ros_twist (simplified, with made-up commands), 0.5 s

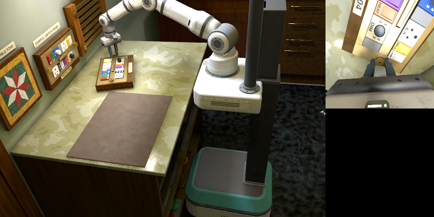R 741 -223 68, 1 -1 -100, 65 76 0, 26. Base. Camera -88 1347 940, 27 -75 -60, -96 -26 -9

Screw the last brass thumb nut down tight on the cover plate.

twist: {linear: {x: 0.002, y: 0.001, z: 0.000}, angular: {x: 0.00, y: -0.02, z: -1.25}}
gripper: {position: 0.000}
cmd_vel: {linear: {x: 0.000, y: 0.000}, angular: {z: 0.000}}
